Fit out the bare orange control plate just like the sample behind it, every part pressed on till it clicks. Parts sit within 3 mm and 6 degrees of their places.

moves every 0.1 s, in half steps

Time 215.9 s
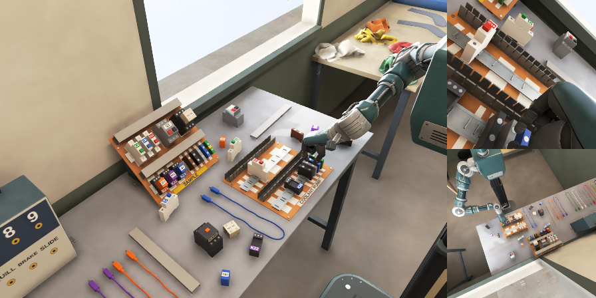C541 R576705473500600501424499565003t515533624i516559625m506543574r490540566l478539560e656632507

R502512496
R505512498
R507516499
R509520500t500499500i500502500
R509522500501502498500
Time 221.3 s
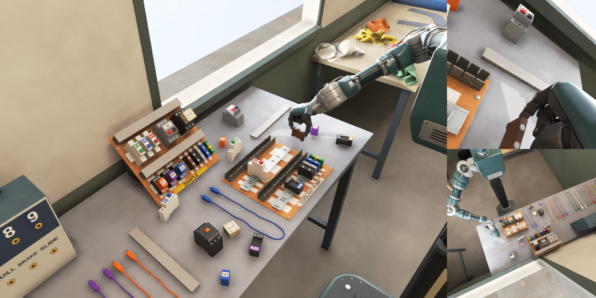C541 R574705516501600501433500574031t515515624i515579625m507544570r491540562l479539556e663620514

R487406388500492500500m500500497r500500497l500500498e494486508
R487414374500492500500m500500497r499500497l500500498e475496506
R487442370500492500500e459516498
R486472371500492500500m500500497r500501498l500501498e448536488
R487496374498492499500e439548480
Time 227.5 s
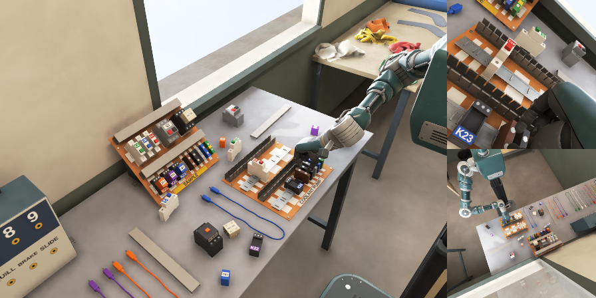C541 R568704464500600501424499565004t515532624i516559625m507543573r490540566l479540559e645637504

R499512497501502498500t500503499i500496499m499500500r500500499l500500499
R501510498t499497501i499505501m500500502r500500501l500500501
R504510495t500499501
R506512496i499506501
R507518499
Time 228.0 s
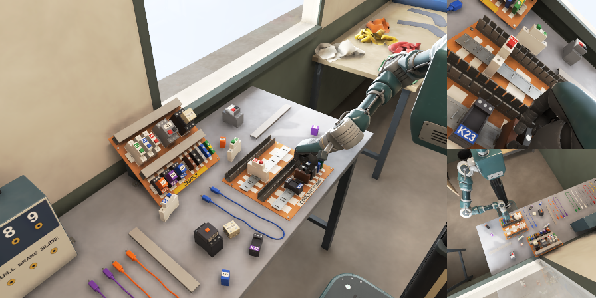C541 R568705463500600501424499566002t515534624i516558624m507543575r490540566l478539560e645638503

R506522501t500496501i499506502
R506526501t499496501i499507502
R506530501i499508502
R506534501t500494502
R506540501i499508502
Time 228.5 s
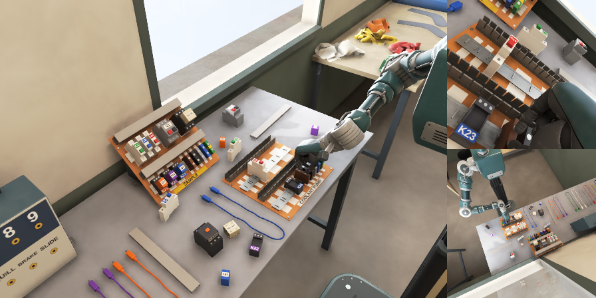C541 R568706463499600501424499565001t515535623i516560624m507543575r490540566l478539560e645638503

R497502501500500500500t499492502i498509502
hold
Rt499492502
R502504496t501500500i500499500
Rt501502500
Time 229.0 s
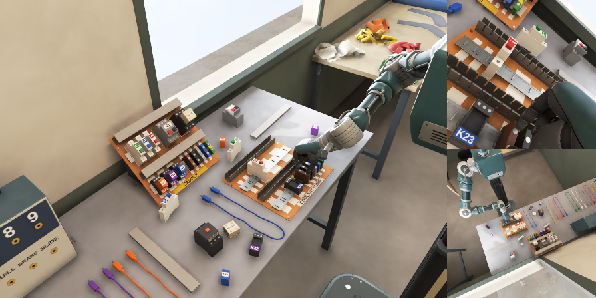C541 R568705464499600500424499565012t514528625i515567626m507543575r490540566l478539560e645638503

Ri500497500
R500500496500498500500t501498499i500501499
R494490490501494498500t501491499i500508499
R483472479500486500500t501483499i500516499
R464448459502470501500t500483500i500517500e464478511
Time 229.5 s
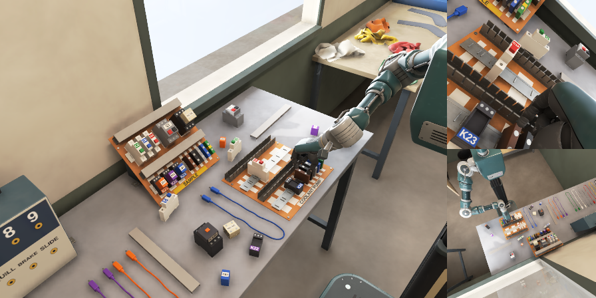C541 R566703462500600500421500562022t515521624i515573625m507543575r490540566l478539560e644637504

R449444440500454500500t500485500i500515500e443472513
R436462425501442498500e432474508
R434484420501436498500i500504500e430480498
R437494419500436500500t500499500e428478492
R441498419500436500500e427476490
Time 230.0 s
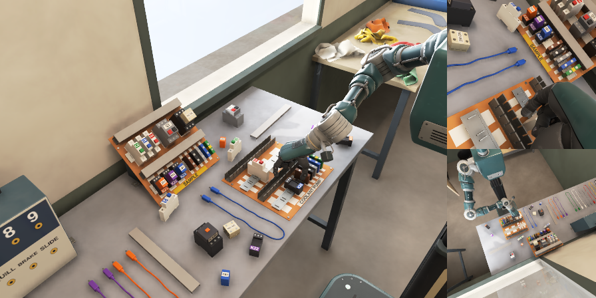C541 R551695444500600501401500516044t515506624i515587626m507543575r490540566l478539560e626631504

R444500418500436500500e425472486
R447500420500436500500e420466482
R449500420498436499500e416458480
R453500422498434499500e413450474
R456500424500434500500e408440465
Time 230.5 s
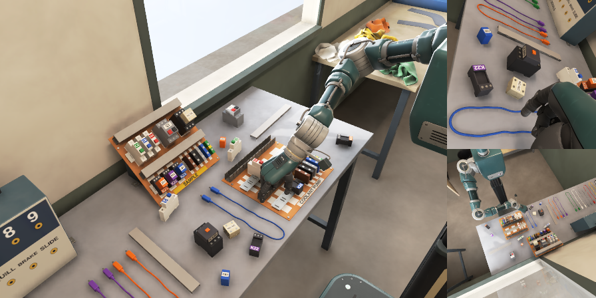C541 R537695424501600501409501458044t515506624i515587626m507543575r490540566l478539560e604622498

R460500426500436500500e406430455
R464500432498440499500e410430446
R467502440500444500500e428454441
R469510445499448502500e454498443
R474520448500450500500e480546444
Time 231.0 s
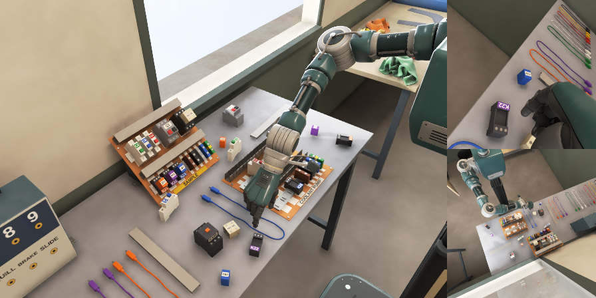C541 R527696407500600501443501418044t515506624i515587626m507543575r490540566l478539560e584610485

R477532451500452500500e501580443
R482546458500456500500e508596433
R488548470499466502500e510580436
R495534482499478502500e510550456
R499516493e506524478
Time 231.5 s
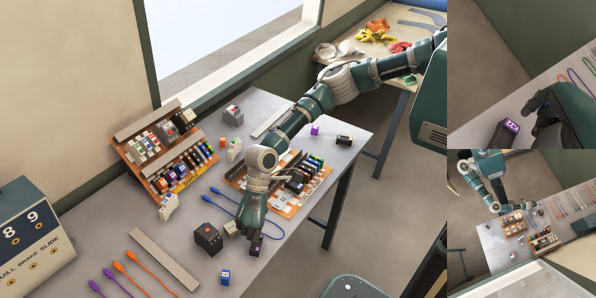C541 R522706398500600501473501404044t515506624i515587626m507543575r490540566l478539560e585628470

hold
hold
R500500500500500500500
R501500498
hold
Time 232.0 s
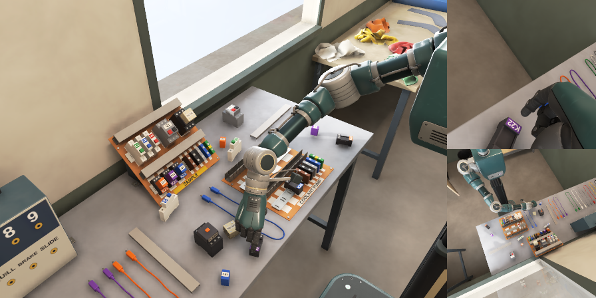C541 R522707398500600501474501403044t515506624i515587626m507543575r490540566l478539560e586630469

R503502499
R502508501500502500500
R504516500500506500500e513524495
R504524500499508502500e522536491
R504524500499506502500e521534488
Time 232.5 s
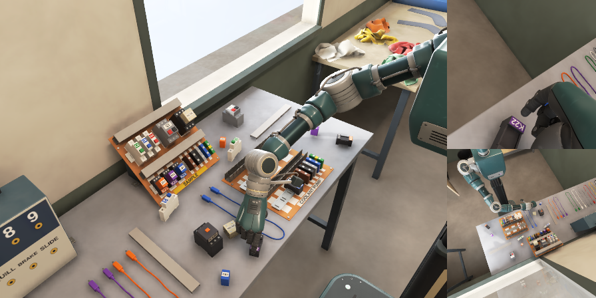C541 R523710398500600500471500404044t515506624i515587626m507543575r490540566l478539560e588634468

R503516499e514524489
R501508498e506514492
hold
R501500498
hold
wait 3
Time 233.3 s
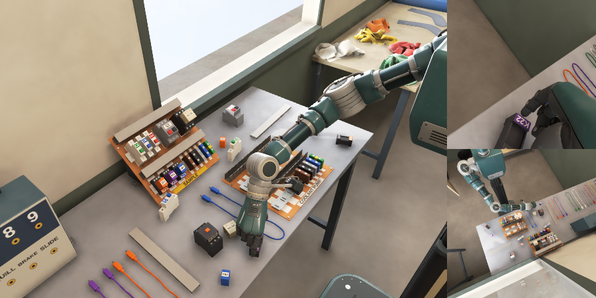C541 R523712398500600500470500405044t515506624i515587626m507543575r490540566l478539560e590637466

R503498499
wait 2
R502500501
hold
Rt500503500i500498500
Rt500505500i500496500
R501502498i500496500e505510494
Rt500504500i500496500e505510494
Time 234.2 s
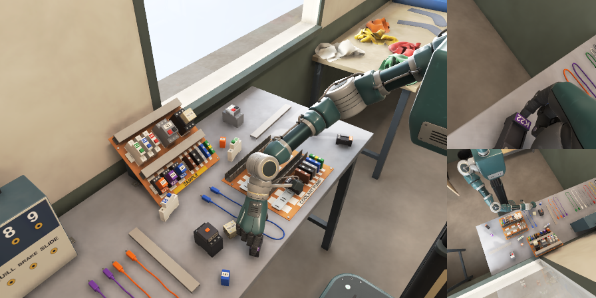C541 R523713398500600500470500405037t515511624i515584626m507543575r490540566l478539560e590638466

Rt500504500i500496500
R503498499i500495500
Rt500501500i500497500m500500499
Rt501508499i501491499m500500498r500500498l501500498
R502498501t501515498i502485498m500500497r500500497
